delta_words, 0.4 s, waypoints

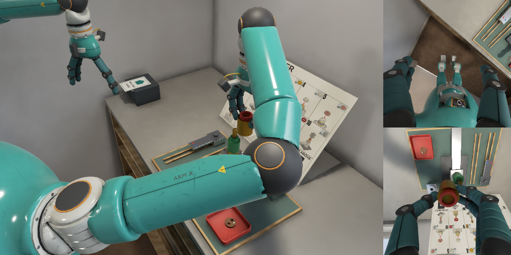R 125 456 607, 0 100 0, -50 0 87, 32, tips 0 -24 145, 12 24 146, -12 25 146. L -289 433 754, 0 100 0, 89 0 -45, 126, tips 0 75 145, 12 -74 147, -12 -74 147. Base. Camera 714, -2 62 78, 100 3 0

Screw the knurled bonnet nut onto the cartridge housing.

R left 20 up 3 away 28 tipaway 0 close 15t500534483i500474489m500470488 L right 0 tipaway 0 B500500500
